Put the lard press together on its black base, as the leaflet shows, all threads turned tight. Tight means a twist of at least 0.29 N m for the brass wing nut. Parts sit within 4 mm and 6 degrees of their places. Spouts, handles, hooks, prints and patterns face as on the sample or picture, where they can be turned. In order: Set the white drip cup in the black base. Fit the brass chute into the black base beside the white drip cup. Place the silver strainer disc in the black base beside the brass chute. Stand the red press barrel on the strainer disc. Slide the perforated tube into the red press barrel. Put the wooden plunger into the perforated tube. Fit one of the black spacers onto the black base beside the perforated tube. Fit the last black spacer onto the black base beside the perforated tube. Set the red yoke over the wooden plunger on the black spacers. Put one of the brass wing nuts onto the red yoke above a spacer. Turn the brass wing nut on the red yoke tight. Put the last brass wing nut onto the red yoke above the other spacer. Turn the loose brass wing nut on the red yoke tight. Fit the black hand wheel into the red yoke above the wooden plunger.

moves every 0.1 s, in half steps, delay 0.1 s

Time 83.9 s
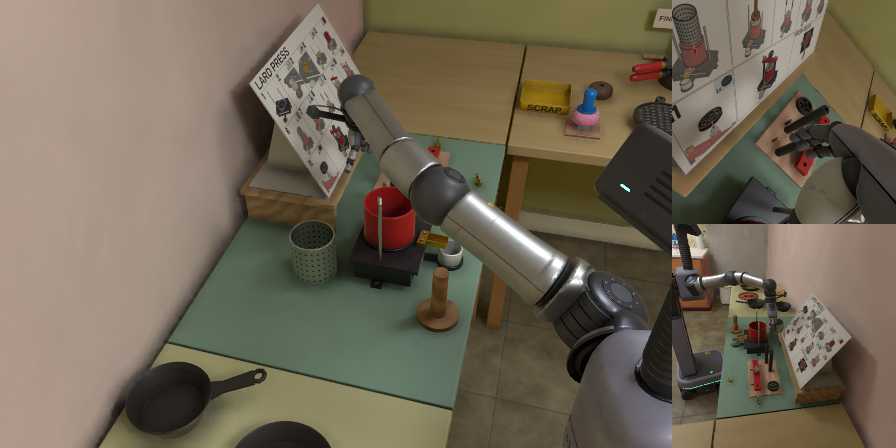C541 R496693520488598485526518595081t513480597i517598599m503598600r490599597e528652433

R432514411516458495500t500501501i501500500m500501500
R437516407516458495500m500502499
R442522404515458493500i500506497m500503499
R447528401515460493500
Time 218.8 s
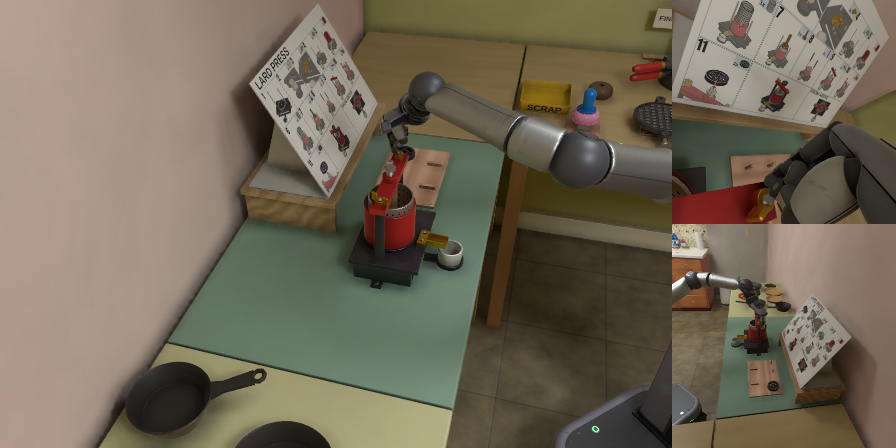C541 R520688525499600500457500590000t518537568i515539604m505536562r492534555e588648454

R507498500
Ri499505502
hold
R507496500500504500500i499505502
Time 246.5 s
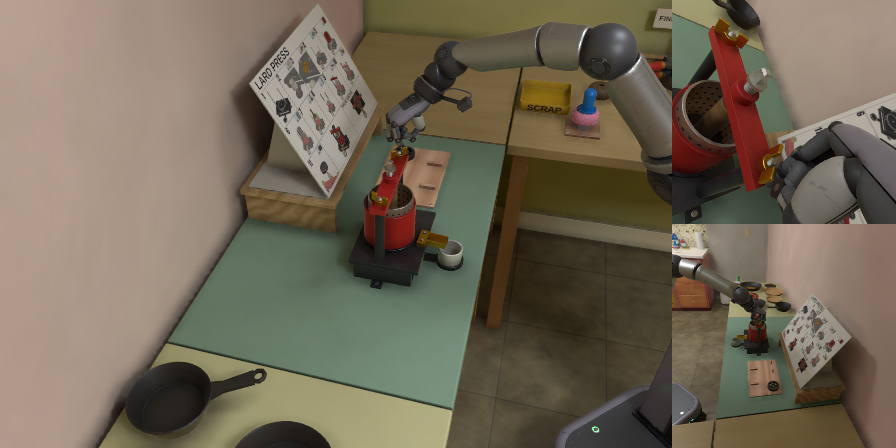C541 R525687525499600501403499475000t517537568i515539604m505536562r492534555e605621489

R513502468499504498500i503487494
R513502464499504498500i502488494
R512502459499504498500i502489495
R511502458
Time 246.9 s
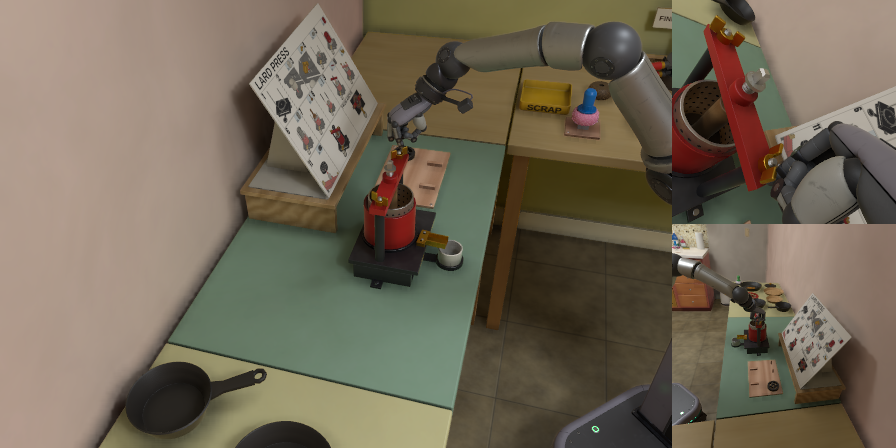C541 R525687524499600501402499480000t517537568i514542605m505536562r492534555e606620487

R510504456496500498500i501489495
R511504453i501485493
Ri503484493
hold
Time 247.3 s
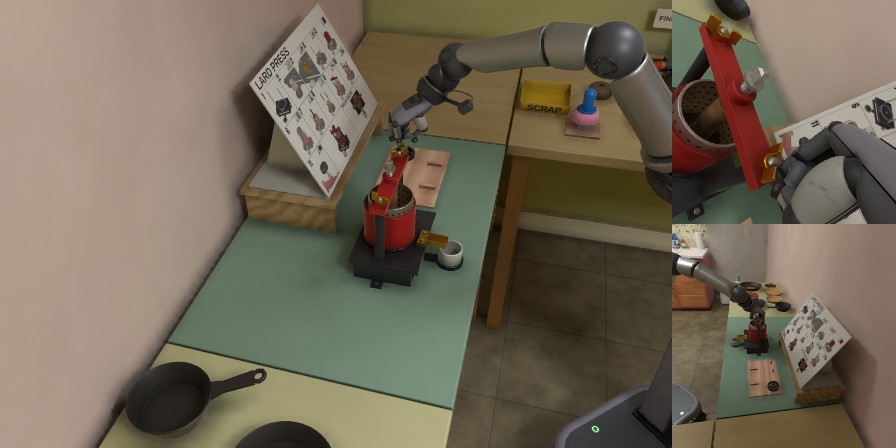C541 R526687524499600501402499482000t517537568i514544605m505536562r492534555e606620486

Ri503483493
hold
R508504460
R507504462496496498500i503485493
R508504460497498499500e493504493
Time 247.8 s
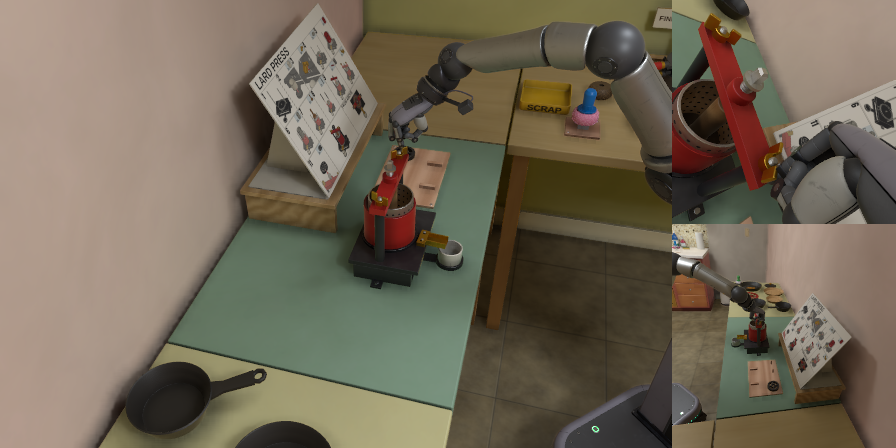C541 R526687524499600501402499482000t517537568i514543605m505536562r492534555e606620486

R509504454e496502486
R508504452e497502488
R506504454498496497500e497502495
hold
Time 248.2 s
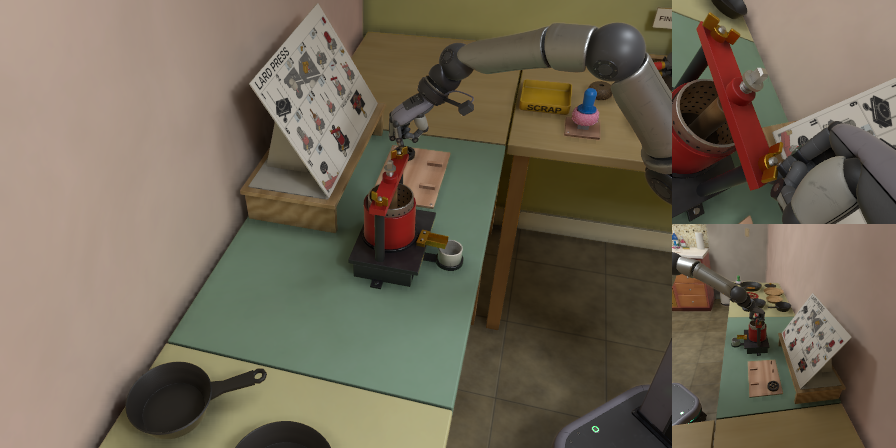C541 R526687524498600501401498484000t517537568i514544605m505536562r492534555e606620484

hold
hold
R503498482496490498500
R499494503496486498500
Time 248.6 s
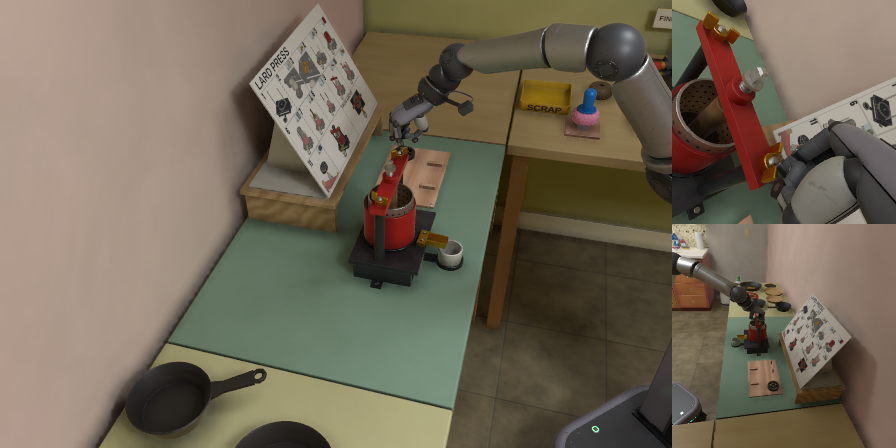C541 R526687524499600501401499483000t517537568i514543605m505536562r492534555e606620485

R499498506496482498500
R500504500499484498500i503485494
R504504491500492500500i503487494
R508502483500498500500i503487494
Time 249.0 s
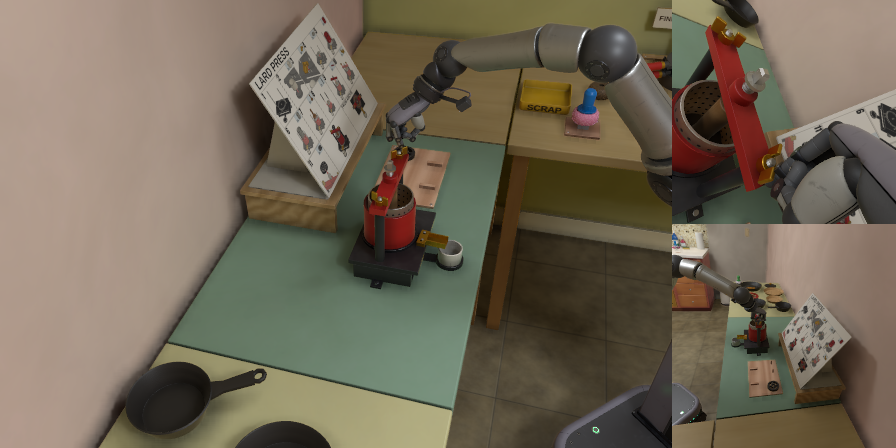C541 R524687525500600500403500475000t517537568i515538604m505536562r492534555e604622490

R510502479500502500500i502489494
R513502475497504499500
R513500473497504499500
R512500471499504498500i502489495
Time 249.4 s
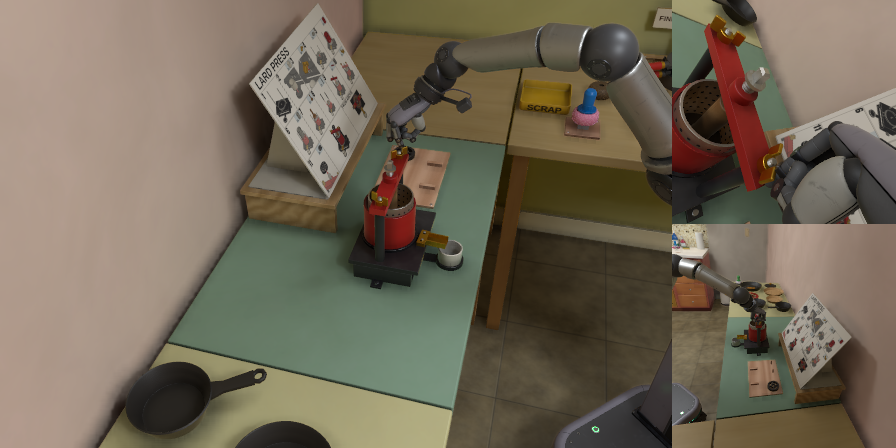C541 R525687525499600500402499478000t517537568i515540604m505536562r492534555e605621489

R512502466499504498500i502489495
R511502462499504498500i502489495
R509502459
R510504456499502498500
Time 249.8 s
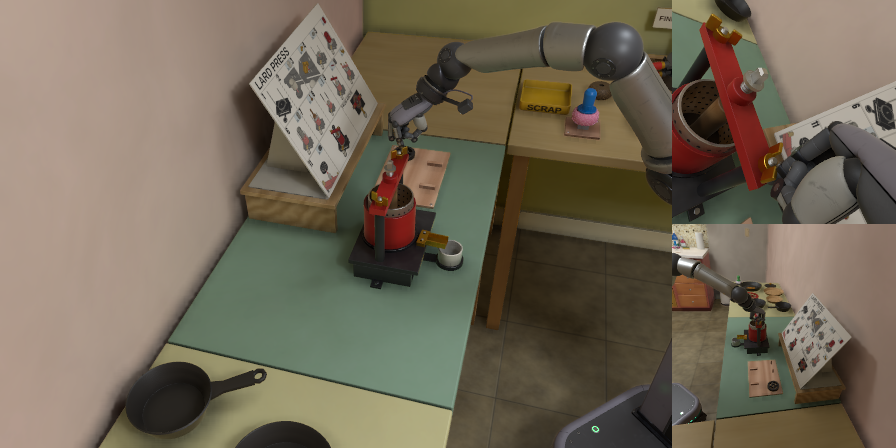C541 R526687524499600501402499482000t517537568i514543605m505536562r492534555e606620486

R507504455
R507504455
R506504456496496498500
hold
hold
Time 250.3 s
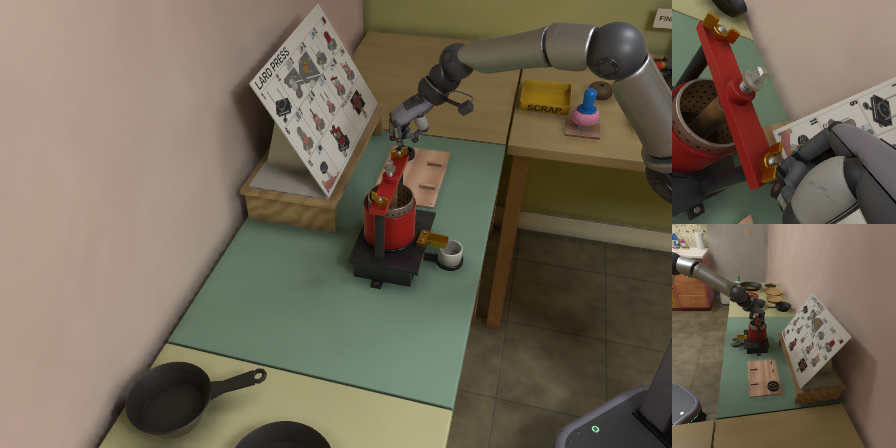C541 R526687524499600502401499484000t517537568i514544605m505536562r492534555e606620485

R506504461496490498500
R506504465496486498500
R506504461496484498500
R507504455498484497500e495504503
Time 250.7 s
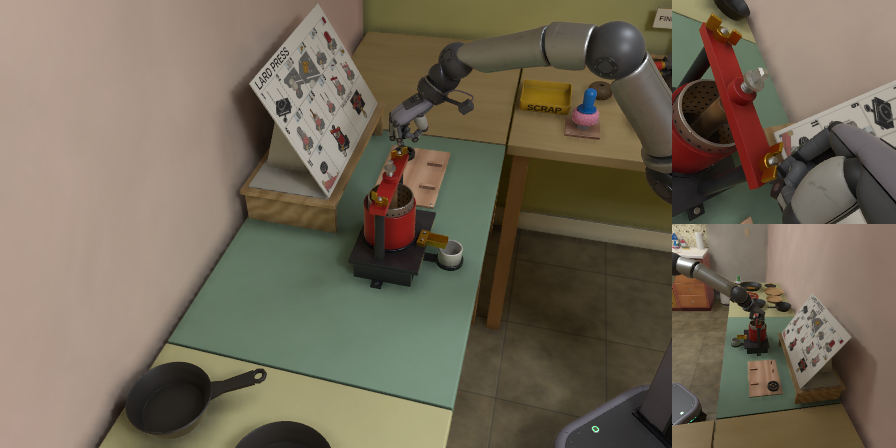C541 R526687524499600501402499480000t517537568i514544605m505536562r492534555e606620487

R507504455498486497500e494504499
Re495504496
hold
hold
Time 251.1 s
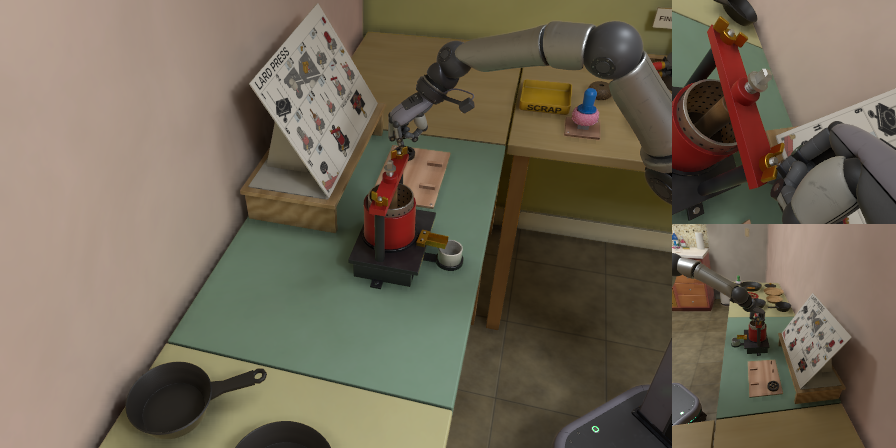C541 R526687524499600502403499477000t517537568i514543605m505536562r492534555e606620487

R503498482496492498500
R498494501496488498500
R498498504499486498500
R499504498500488500500i502487494
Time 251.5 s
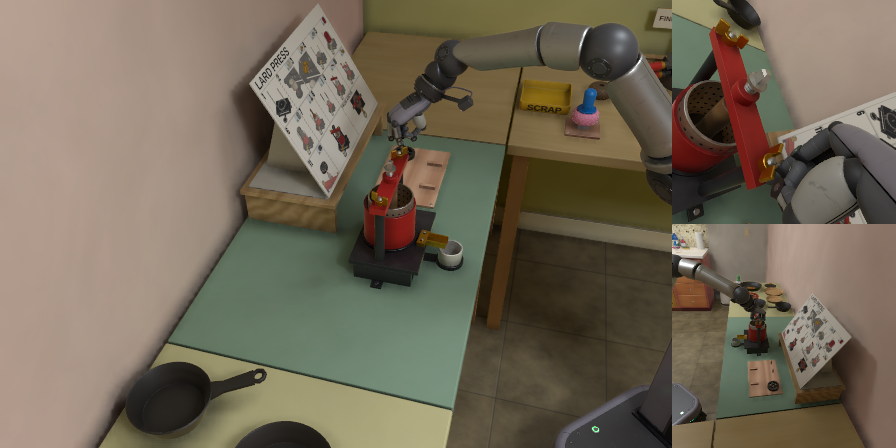C541 R525687525500600500404500472000t517537568i515540604m505536562r492534555e604622490

R505504490i501488494
R508502483498498501500i502489495
R510500479499502498500
R513500475499504498500i502489495
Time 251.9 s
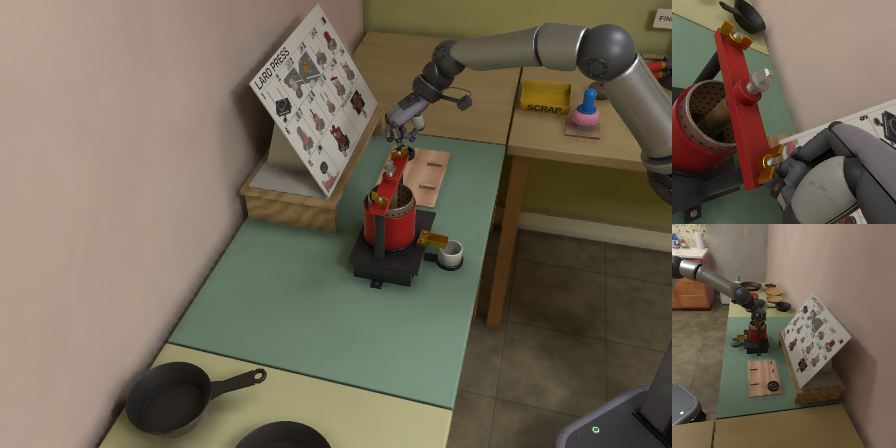C541 R524687525499600500404499471000t517537568i515538604m505536562r492534555e604622491

R513502475499504498500
R512502471499504498500i503489494
R513502468499504498500i503488494
R513502464i503487493
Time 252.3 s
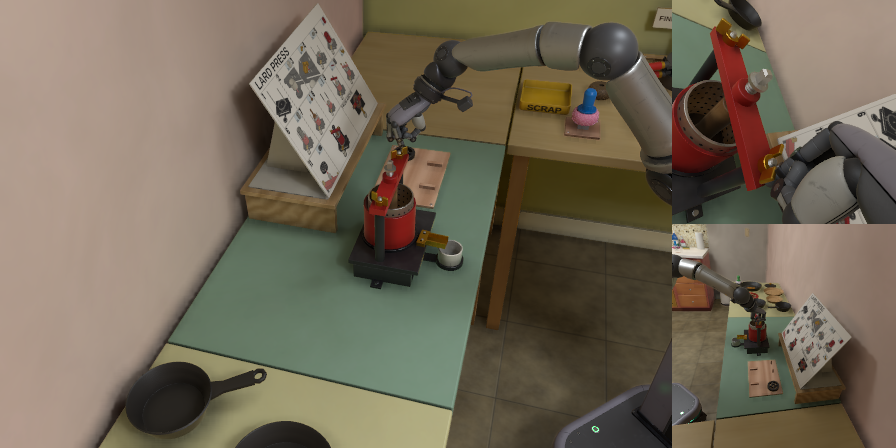C541 R525687525499600501403500475000t517537568i514540604m505536562r492534555e605621489

R513502461497502499500i503487494
R513502456497502499500i503486493
hold
hold
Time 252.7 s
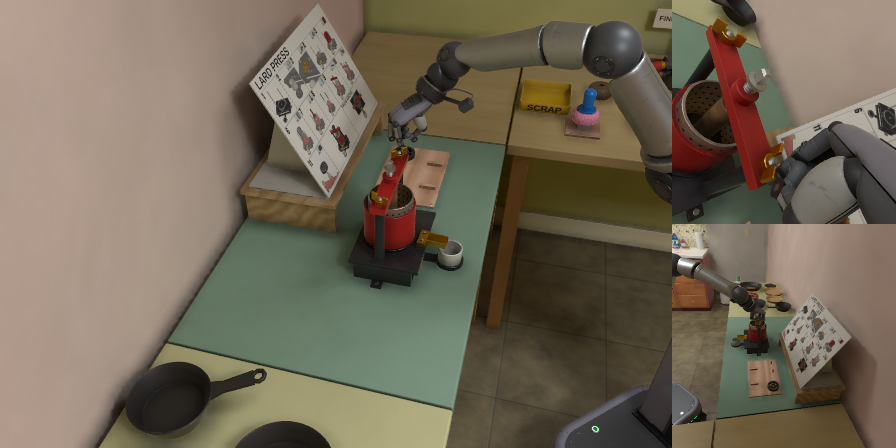C541 R525687524499600501402499478000t517537568i514542605m505536562r492534555e606620487

Ri503485493
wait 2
R505504482
R502500506
R501486509
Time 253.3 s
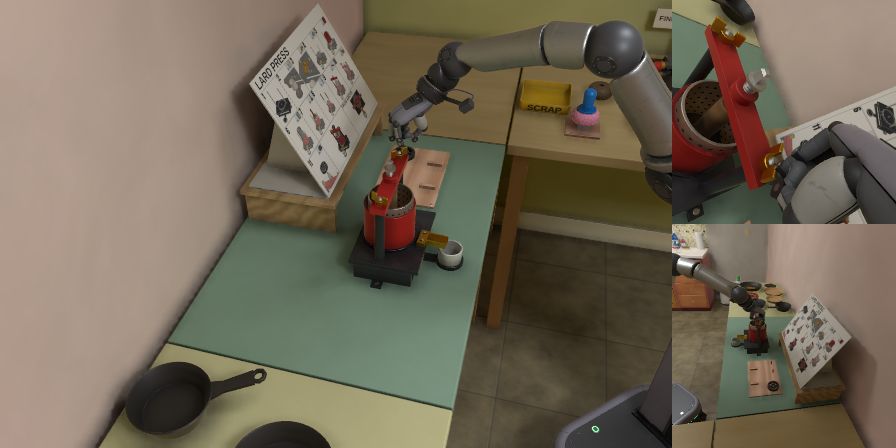C541 R525687525499600500403499478000t517537568i514542605m505536562r492534555e605621489

R503470505e491508508
R506456501i503487494
R506452498i502489494
R503464498i500500501
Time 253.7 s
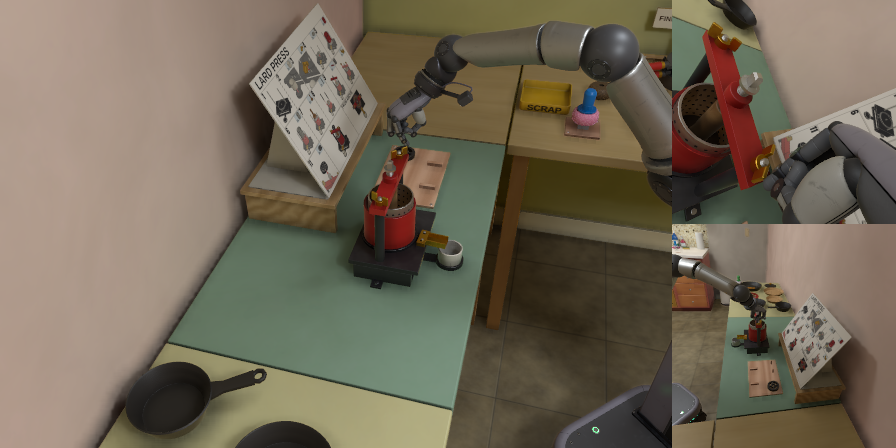C541 R526682525500600500403500476000t517537568i516530600m505536562r492534555e605621489

Ri499506503
Ri499506503
Ri499505502
R502498499i499505502
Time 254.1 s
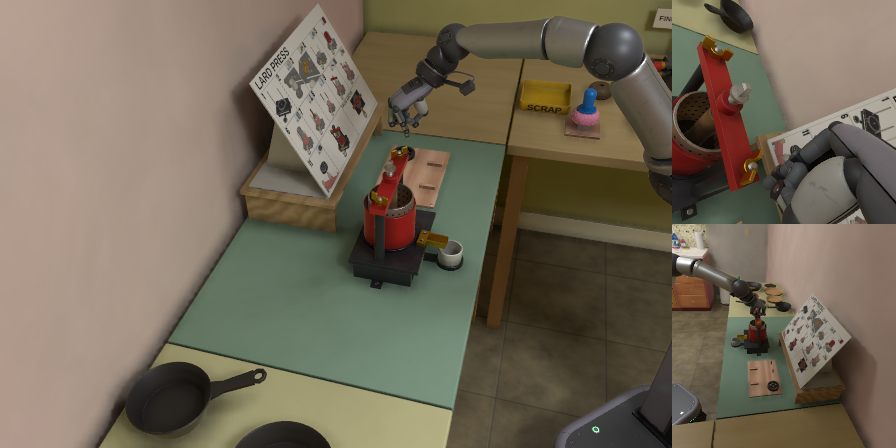C541 R526679526500600500403500476000t517536568i515536603m505536562r492534555e605621489

Ri500501500
Rt500500506i499506502m500500504
Rt499493524i500523504m499503518
Rt497472535i502540503m499523536
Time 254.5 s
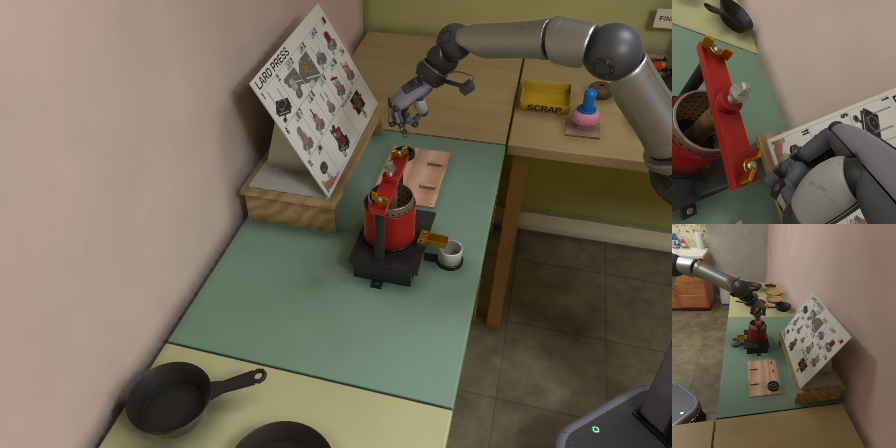C541 R526679526500600500403500476000t517537572i515542605m505536565r492534555e605621489

Rt496457528i503541498m500544537
Rt497461513i503527497m501545523
Rt498475501i504516496m501533507
Rm501516500
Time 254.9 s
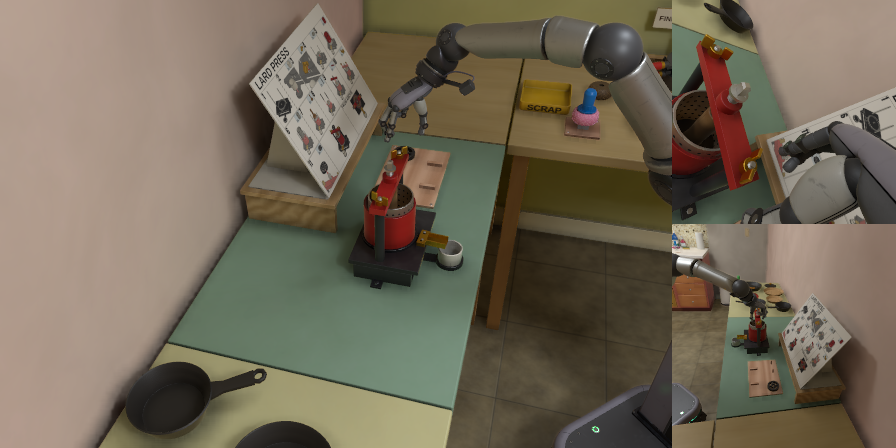C541 R526679526500600500403500476072t513496605i517583606m505579605r492534555e605621489

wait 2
Rm500501500
hold
R502500499t500505501i500499500m500497500
R502508515500510500500t500507501i500496500m500495500
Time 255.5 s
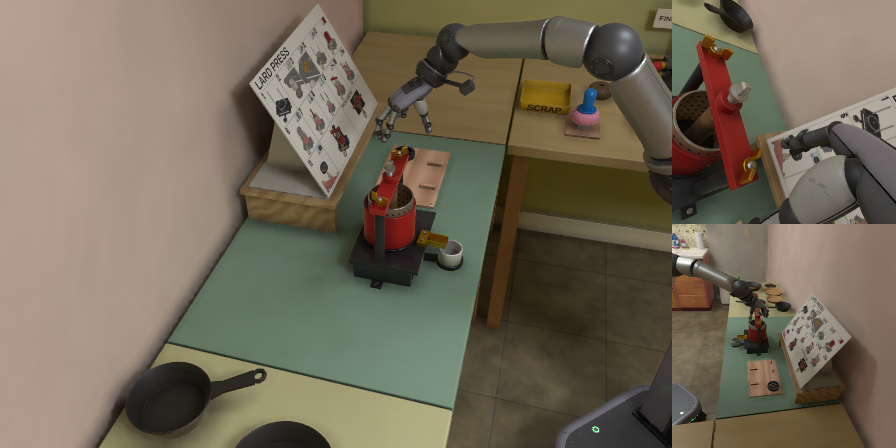C541 R526679526500600500403500476081t513490603i520586605m505589605r492534555e605621489

R505518535500522500500i500497500m500495500
R507528552500534500500i501500499m500495500
R506534562500540500500i501503498
R507538567500544500500
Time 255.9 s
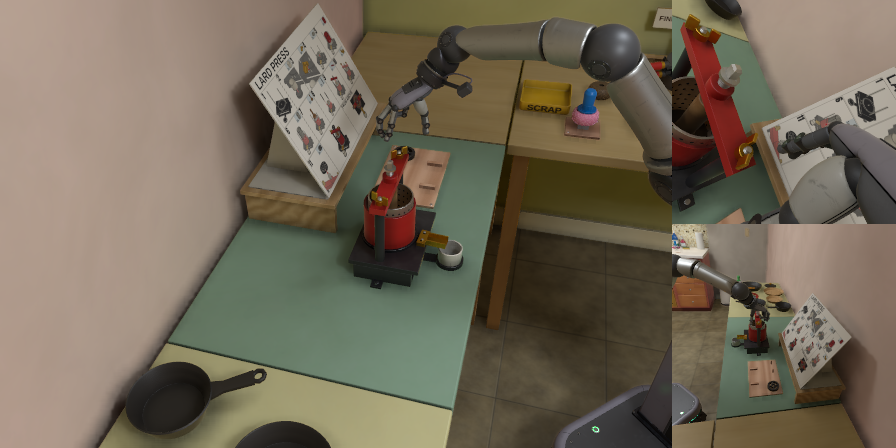C541 R526683532500600500401500490072t513497604i520579607m505583605r492534555e604623491

R508538568500544500500t500502500i500507498
R508538568502544499500t500507501i500505499m500497500r500500499
R509538570503544501500t500500501i500503498m500499500r500500501e470530505
R506538570503544501500t500498500r500500501
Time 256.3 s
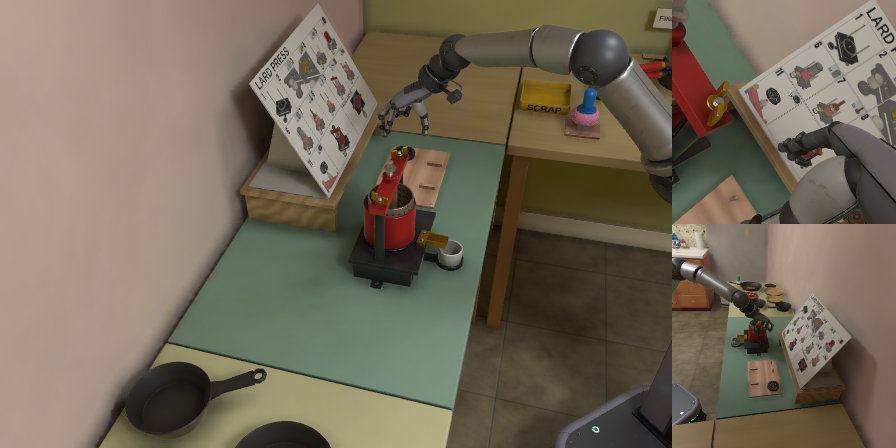C541 R527690545500600499401500517069t513500605i520583606m505581605r492534555e599627492

R508538568501546502500i500499499m500501500
R508538568500544500500
R508538568500544500500r500500499
R508538568500544500500
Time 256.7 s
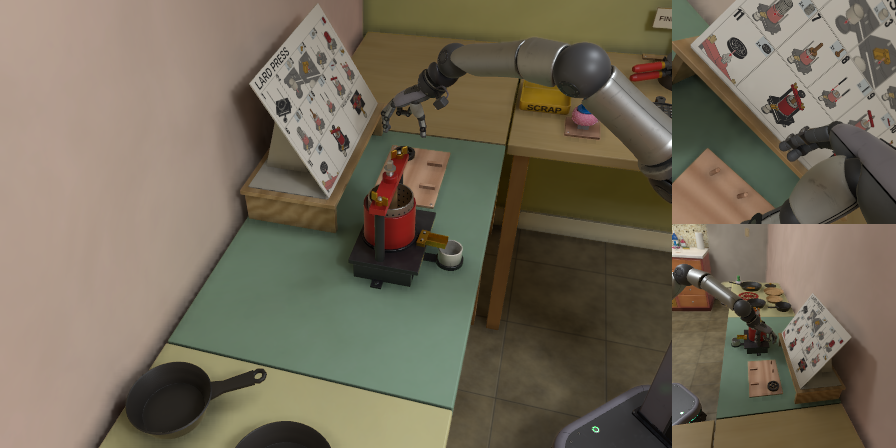C541 R528697557500600500410500543072t513497605i520582605m505581605r492534556e594633494

R508540568501544502500
R508540568501544502500
R508542568502544499500
R508544568502544499500
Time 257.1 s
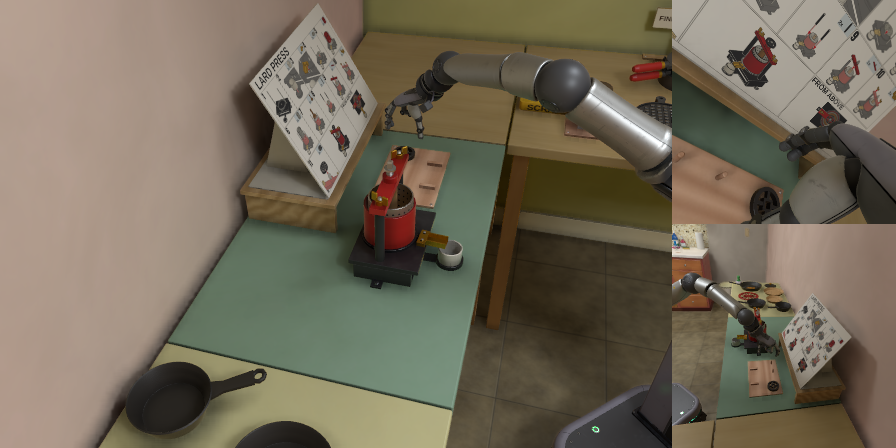C541 R529705570500600500425500566072t513497605i520582605m505581605r492534555e588643497

R508548568500544500500
R508554568501546502500
R508560568501544502500
R507562557501538502500
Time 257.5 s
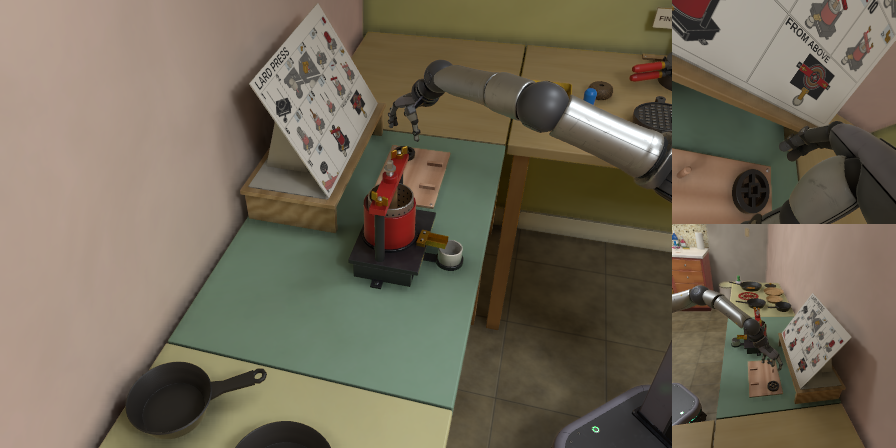C541 R530714583500600500446500584072t513497605i520582605m505581605r492534555e584658503

R506560543500528500500
R506544525500516500500
R504522510
R501504502501502502500
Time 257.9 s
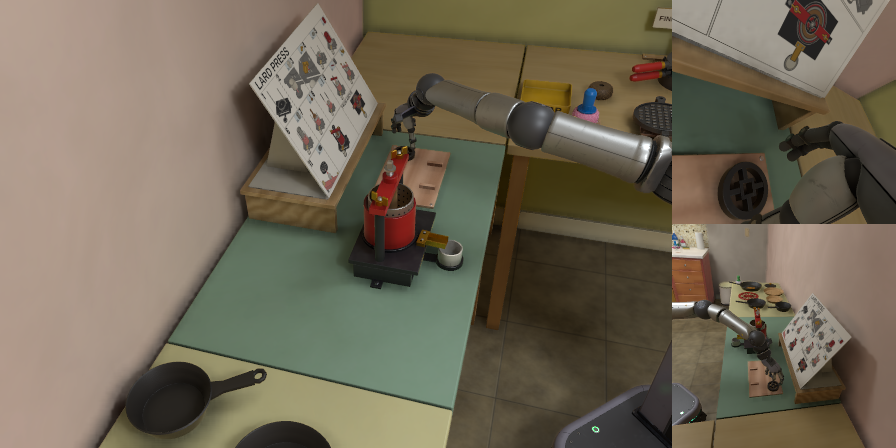C541 R531724590501600500460500592072t513497605i520582605m505581605r492534555e585668509

hold
hold
R501518497
R501540497
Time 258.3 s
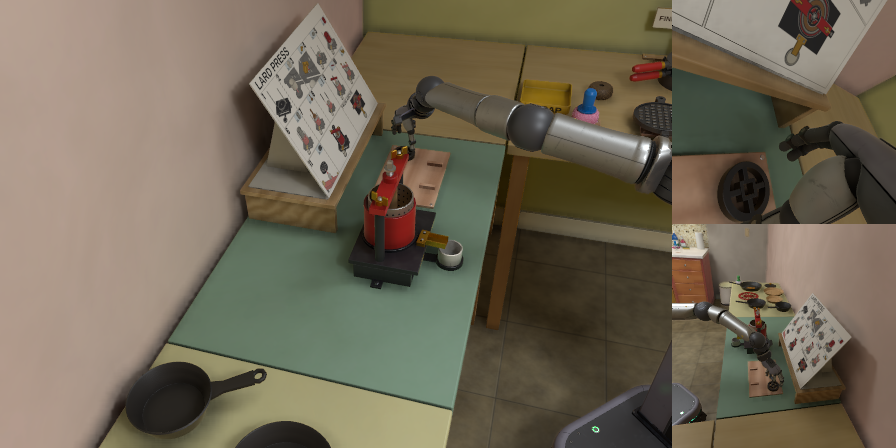C541 R531724591500600500461500592072t513497605i520582605m505581605r492534555e585668509

R501552497
R502550499
R502532499
hold
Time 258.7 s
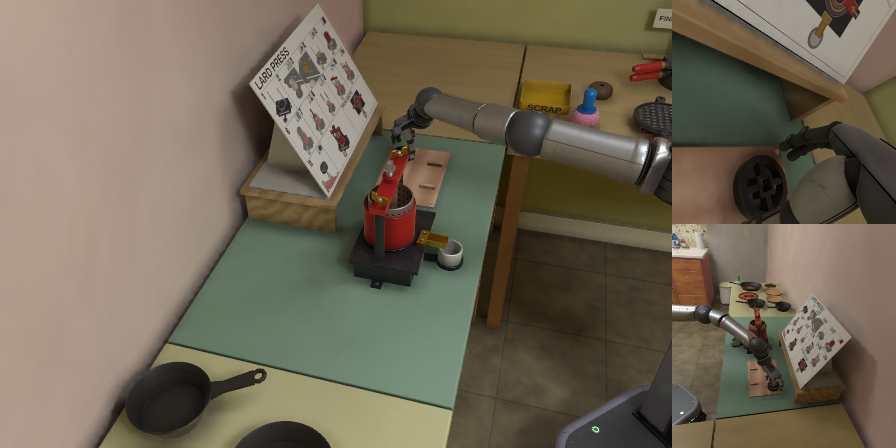C541 R531733590500600500461500592072t513497605i520582605m505581605r492534555e585673510

hold
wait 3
Rt500505500i500495500m500495500
hold
Rt500505500i500495500m500495500
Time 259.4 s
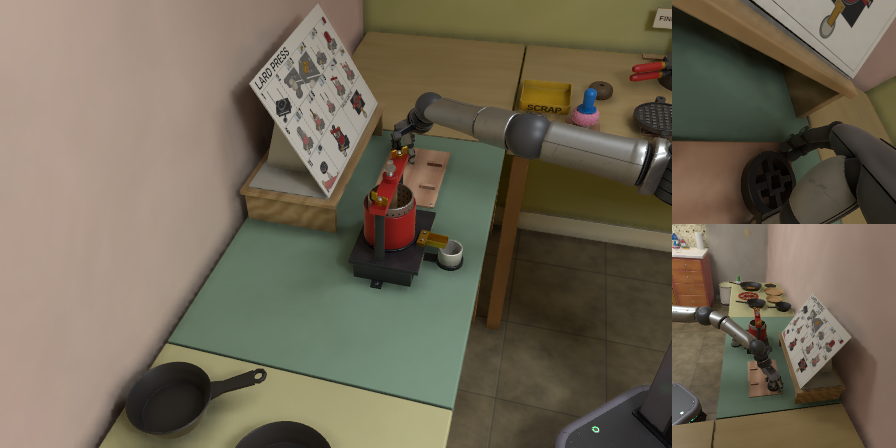C541 R531734590500600500461500592067t513499605i520579605m505579605r492534555e585673510

Rt500504500i500495500m500495500
Rt500504500i500495500m500495500
Rt500504500i500495500m500495500
Rt500504500i500495500m500495500
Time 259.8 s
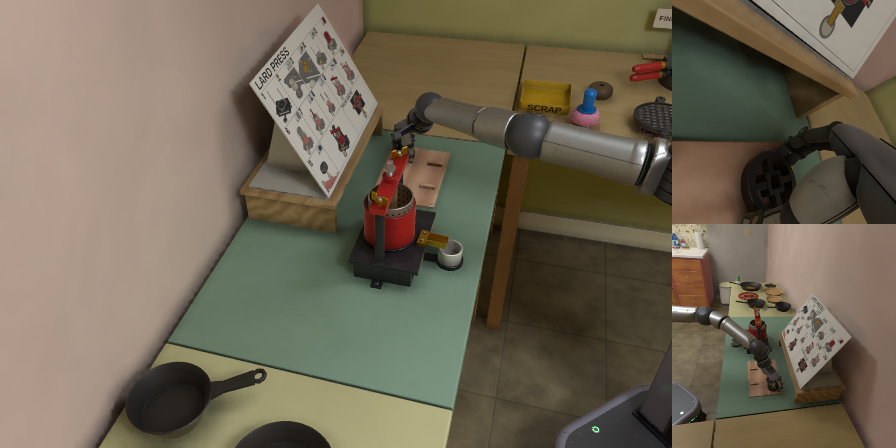C541 R531734590500600500461500592054t513505605i520572605m505572605r492534555e585673510

Rt500504500i500495500m500495500
Rt500499500i500495500m500501500
Rt500509500m500496500
Rt501528496i499488499m500488498r500500498
Rt504544487i498480496m500480494
R502484496t504546484i498477495m499478493r500500497
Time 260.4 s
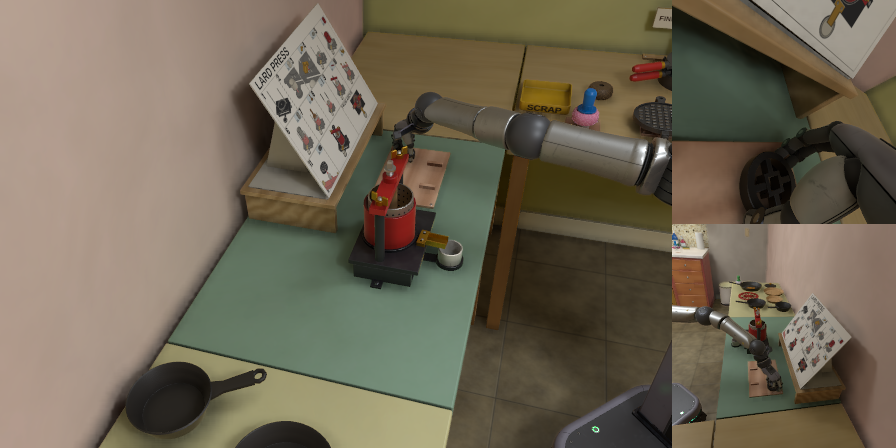C541 R531734590500600500461500592049t512508605i520569605m505569605r492534554e585673510

R501458494t505546483i498475494m499476492e495486492
R500426486i498474494r500500498
R498396471r500500498
R494382449500502500500r500500498
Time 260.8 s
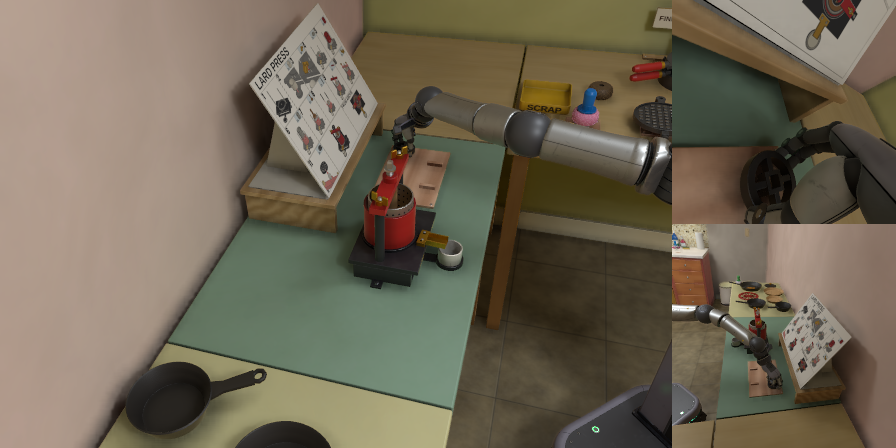C541 R531726589500600500461500592047t513509605i520569605m504569605r492534552e583667506

R492382432
R491390418r500501498
R487398409
R485406401
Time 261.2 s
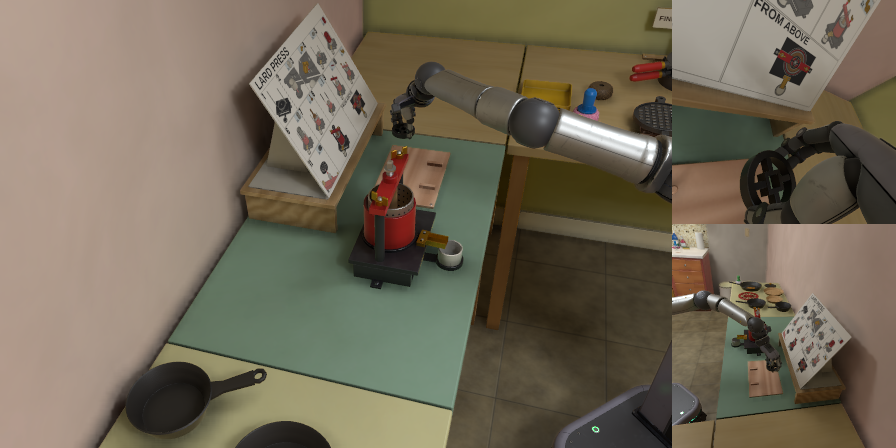C541 R529706577500600500461500592047t513509605i520569605m504569605r492534549e582655493

R485414394500502500500r500501498e500466410
R484420389
R482426386500502500500
R483428383500502500500
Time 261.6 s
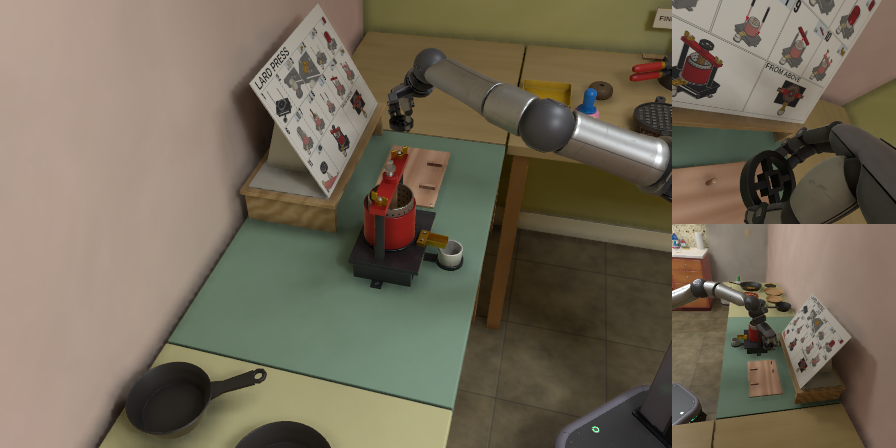C541 R526691559500600500462500593047t513509605i520569605m504569605r492536547e583649476

R483432383
R485434382500502500500
R482436379e517496433
R482440379500502500500
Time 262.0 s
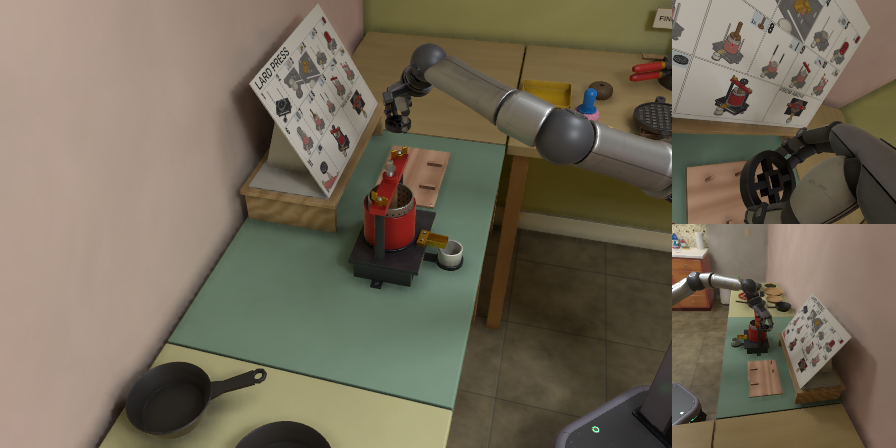C541 R522680538500600500463499593047t513509605i520569605m504569605r492536547e586646462

R481444377
R480454375500502500500
R482466374
R484488389500502500500
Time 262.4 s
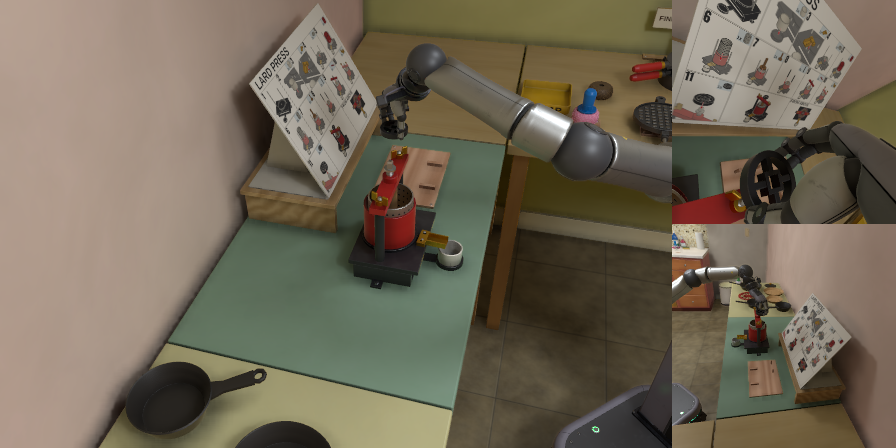C541 R518671516499600501464499593047t513509605i520569605m504569605r492536547e590646452

R489514419
R494528454
hold
R503508493
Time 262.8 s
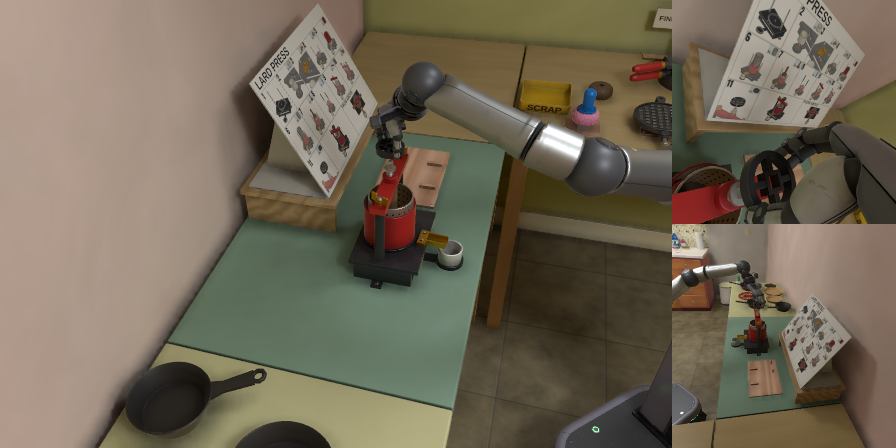C541 R516673502500600501465499594047t513509605i520569605m504569605r492536547e591649447

hold
hold
hold
hold
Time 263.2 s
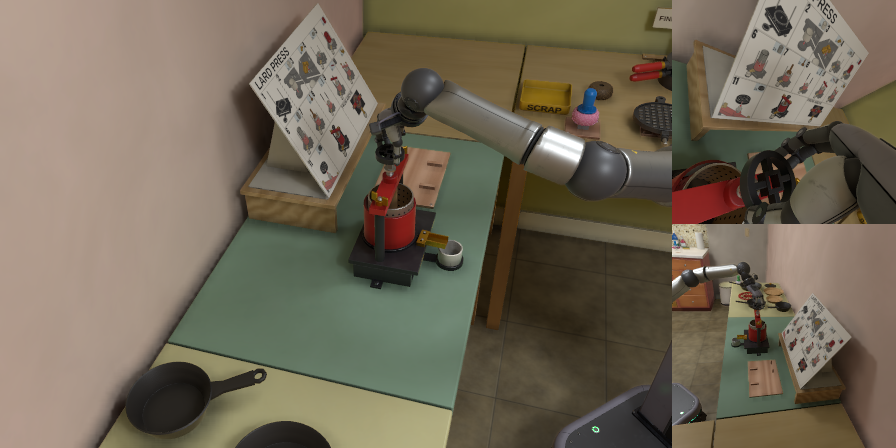C541 R516674502500600501465499594047t513509605i520569605m504569605r492536547e591649447

R503500501
R503508501
R503516501e495514496
R503518501
R504512500
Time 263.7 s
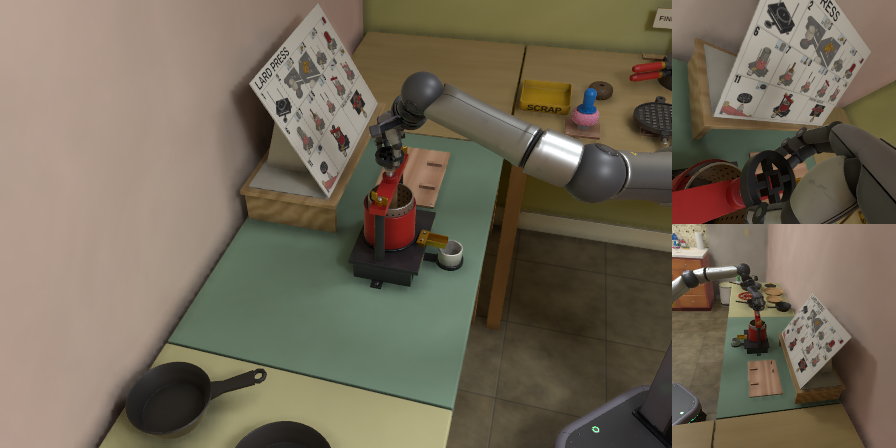C541 R516676502500600501465499594047t513509605i520569605m504569605r492536547e591650446

hold
hold
hold
hold
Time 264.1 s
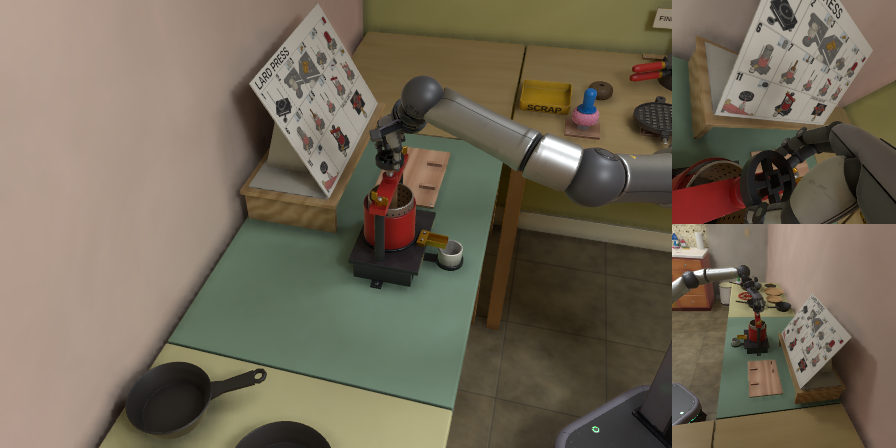C541 R516677502500600501465499594047t513509605i520569605m504569605r492536547e591651445

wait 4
R504506500
R504514500
R504516500
hold
R502506499
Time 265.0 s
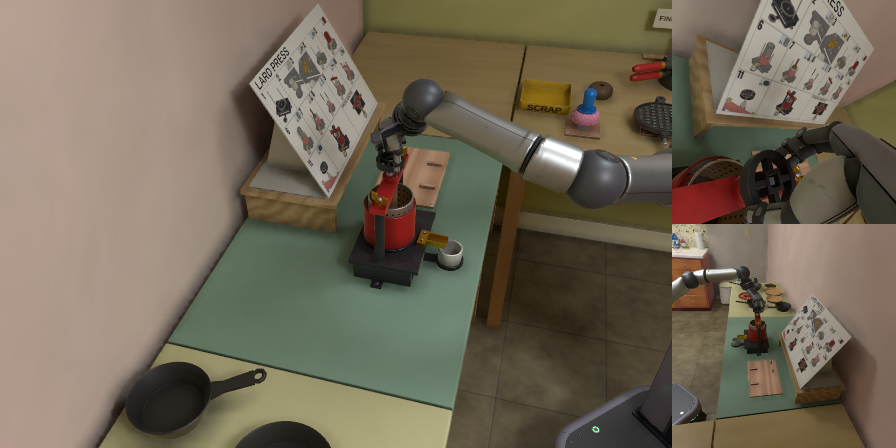C541 R517679502499600501465499594047t513509605i520569605m504569605r492536547e591651445

hold
hold
R502508499t503545483i497473494m501476493r500501500
R502512499
R502518499499498498500
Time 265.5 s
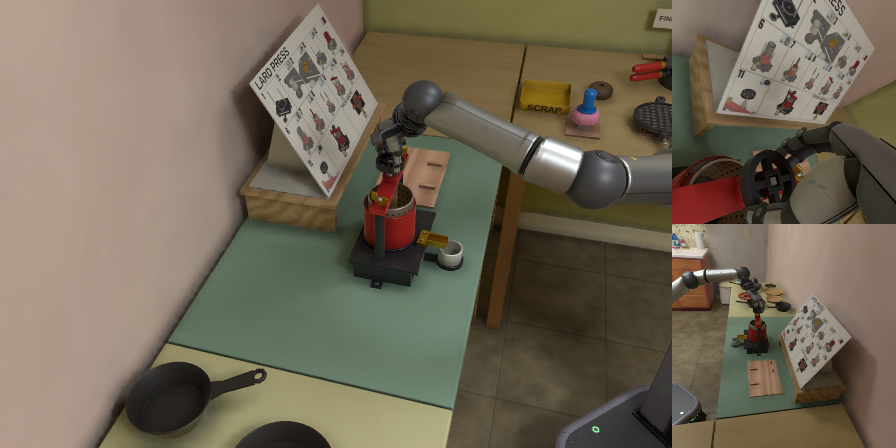C541 R517680502499600501465499594047t513509605i520569605m506569605r492536547e591652445

R502518499
hold
hold
R502504499
R502500499
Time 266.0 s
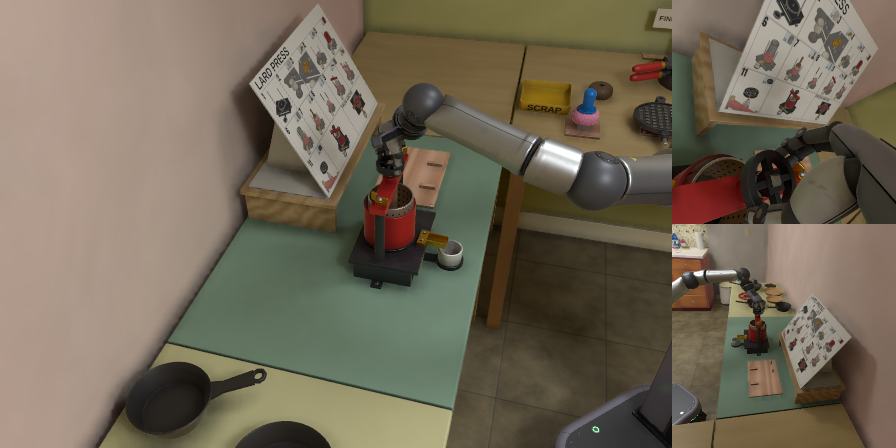C541 R517681502500600500464499593047t512509605i520569605m506569605r492536547e591652445

R502498499
hold
hold
R503500498t504536490i497480496m499482495
Rt501513499i499493499m500494499
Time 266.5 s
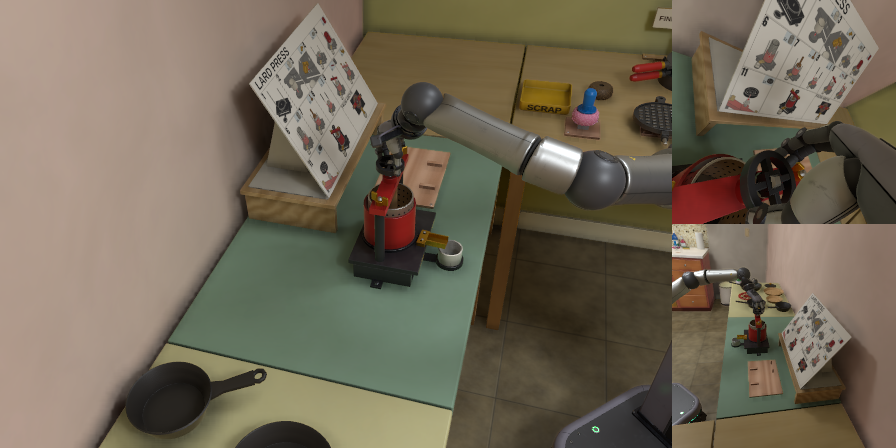C541 R517681502500600500464500593047t512509605i520569605m506569605r492536547e591652445

Rt500499500i500501500m500501500
Rt500498500i500502500m501502500
Rt500497499i500503500m500503500
Rt500497499i500504500m500504500
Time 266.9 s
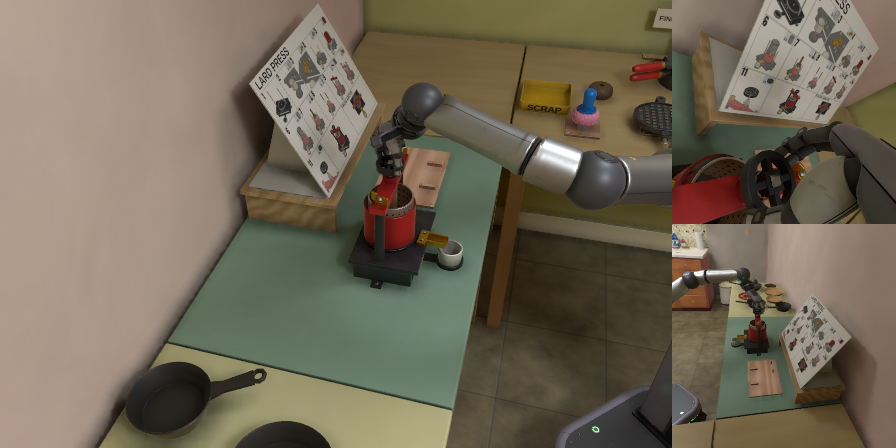C541 R517681502500600500464500593053t512506605i520571605m506572605r492536547e591652445

Rt500489499i500511500m500512500r500499504
Ri500511500m500511500r500498505
Rt501494501i499505500m499505500r500498506
Rt501499501m499499500r500499504
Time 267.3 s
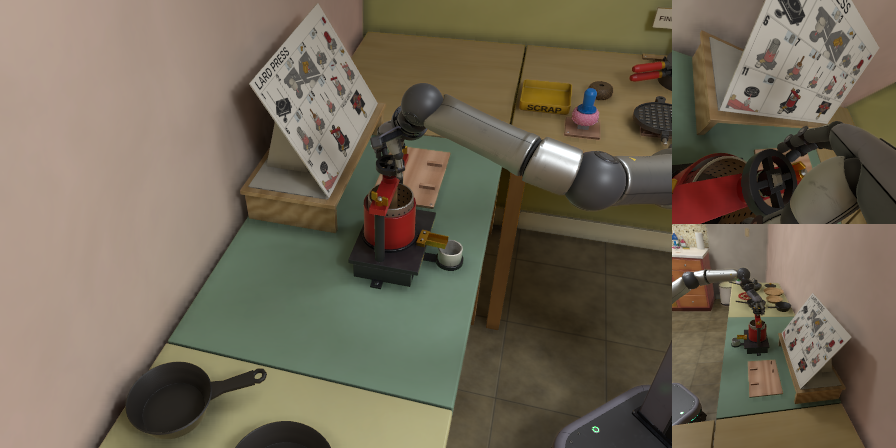C541 R517681502500600500464500593073t512497604i521582606m506583605r492535551e591652445

R503494501t500502501r500499503
R503478501i500499500
R502460499t500501500r500500501
R503436498r500500501
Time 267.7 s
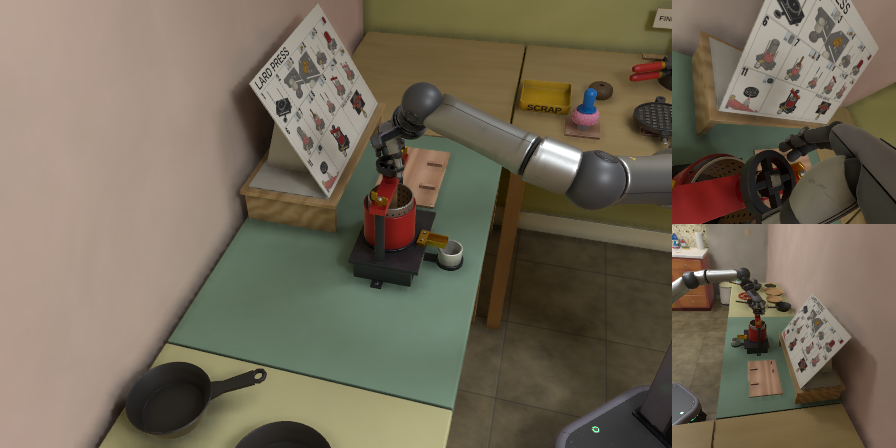C541 R517679502500600500464500593071t512498605i520581606m505581606r492534555e591651446

R503422498
R504422500
R504436500e498480523
R502460499
